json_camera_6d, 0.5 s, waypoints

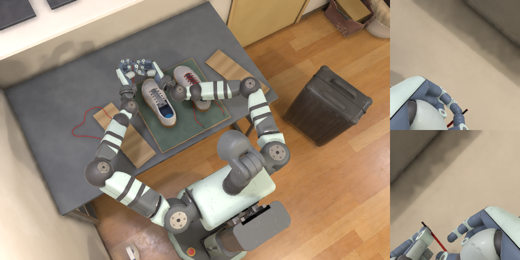R -238 -256 1360, -98 -5 -19, -1 -94 35, 9, tips 13 24 105, 13 54 105, 5 37 63, -8 34 56. L -246 -274 1330, 50 -80 34, 86 49 -12, 0, tips 14 -32 91, 16 -42 92, 5 -37 56, -8 -36 50. Base. Camera 2260, 6 -35 -94
{"right": {"position": [-0.238, -0.256, 1.360], "rotation": [0.193, -0.342, -0.920, -0.013, -0.938, 0.346], "gripper": 0.009, "thumb": [0.013, 0.024, 0.105], "index": [0.013, 0.054, 0.105], "middle": [0.005, 0.037, 0.063], "ring": [-0.008, 0.034, 0.056]}, "left": {"position": [-0.246, -0.274, 1.330], "rotation": [0.069, -0.351, -0.934, 0.865, 0.488, -0.119], "gripper": 0.000, "thumb": [0.014, -0.032, 0.091], "index": [0.016, -0.042, 0.092], "middle": [0.005, -0.037, 0.056], "ring": [-0.008, -0.036, 0.050]}, "base": [0.000, 0.000, 0.000]}

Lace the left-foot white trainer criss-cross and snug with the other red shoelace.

{"right": {"position": [-0.255, -0.254, 1.357], "rotation": [0.192, -0.343, -0.920, -0.012, -0.938, 0.347], "gripper": 0.009, "thumb": [0.012, 0.024, 0.105], "index": [0.013, 0.055, 0.105], "middle": [0.005, 0.037, 0.062], "ring": [-0.008, 0.033, 0.055]}, "left": {"position": [-0.247, -0.274, 1.330], "rotation": [0.069, -0.351, -0.934, 0.865, 0.488, -0.119], "gripper": 0.000, "thumb": [0.015, -0.036, 0.089], "index": [0.017, -0.039, 0.090], "middle": [0.005, -0.037, 0.055], "ring": [-0.008, -0.035, 0.049]}, "base": [0.000, 0.000, 0.000]}
